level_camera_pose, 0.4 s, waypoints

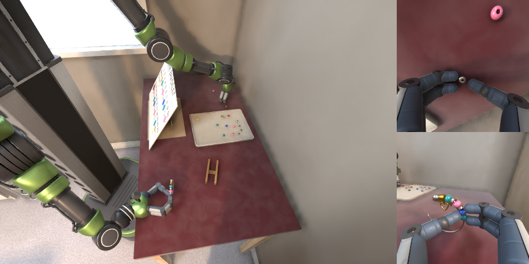R -78 668 250, 96 0 28, 28 -17 -95, 5, tips 0 -12 128, 12 11 130, -12 11 130. L 184 732 869, 2 100 3, 51 -4 86, 16, tips 0 17 129, 12 -16 130, -12 -16 130. Base. Camera 732, 2 77 64, 100 -2 0
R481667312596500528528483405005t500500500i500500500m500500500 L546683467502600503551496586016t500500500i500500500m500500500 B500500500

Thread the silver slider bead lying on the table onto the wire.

R481667312596500528528484405000t500503498i500496498m500497499 L546683467498600497551503586017t500501501
